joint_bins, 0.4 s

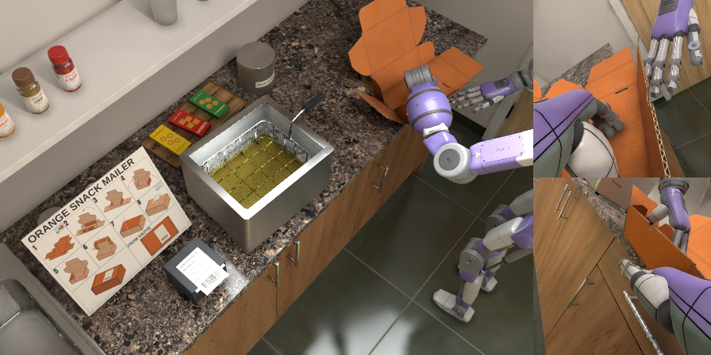R joints -9 28 -12 121 45 -52 -30, 311 -114 873, 15 15 -98, 67 71 21, 28, tips 55 104 74, 27 140 102, 5 153 102, -18 145 98. L joints 49 26 -47 85 70 -71 -44, 452 37 930, 0 -1 -100, -17 98 -1, 81, tips 15 1 124, 21 -95 125, 4 -95 125, -13 -96 121. Torso joints 536. Base. Camera 24 1225 2234, 38 -40 -83, -73 -68 -1

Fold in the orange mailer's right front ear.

137 142 127 119 155 129 111 75 128 128 128 128 128 128 128 128 128 128 128 128 119 133 128 147 115 134 153 216 128 128 128 128 128 128 128 128 128 128 128 128 128 128 128 128
